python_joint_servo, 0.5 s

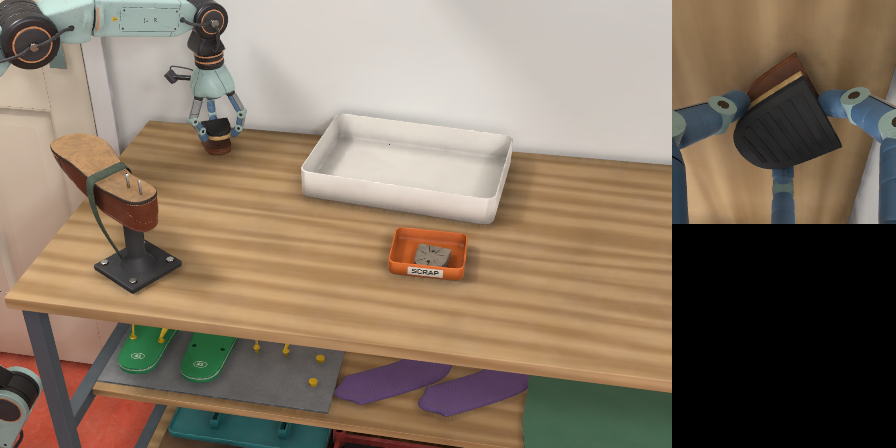R joints -43 59 37 -7 76 -14, 488 475 45, 1 1 -100, 52 85 2, 56, tips 0 -36 147, 31 17 146, -33 18 146. Torso joints 199. Base. Camera 1073 -1099 912, -17 81 -56, 98 20 -1
arm.servo_j([-0.755, 1.026, 0.638, -0.125, 1.327, -0.246])
arm.gripper.move(0.056)
arm.move_thumb(0.000, -0.036, 0.147)
arm.move_index(0.031, 0.017, 0.146)
arm.move_middle(-0.033, 0.018, 0.146)
torso.move(0.199)
base.move(0.000, 0.000, 0.000)

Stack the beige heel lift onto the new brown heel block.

arm.servo_j([-0.754, 1.056, 0.643, -0.126, 1.304, -0.239])
arm.gripper.move(0.041)
arm.move_thumb(0.000, -0.026, 0.144)
arm.move_index(0.024, 0.012, 0.144)
arm.move_middle(-0.023, 0.009, 0.143)
